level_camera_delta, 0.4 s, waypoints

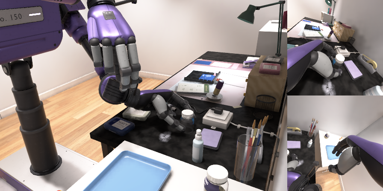R -82 268 719, -1 100 -2, 36 -1 -93, 66, tips 26 36 217, 42 128 219, 11 129 220, -17 71 116, -37 69 104. L 153 535 862, 67 62 -42, -54 1 -84, 63, tips 27 -37 218, 41 -127 219, 11 -126 219, -16 -74 100, -40 -73 90. Camera 575, -2 42 91, 100 5 0

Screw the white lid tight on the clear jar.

R500500500500500500501t500499500r500500499l500500500 L498498501500500500509t499504500i500496500m500495500r499503509l502504510
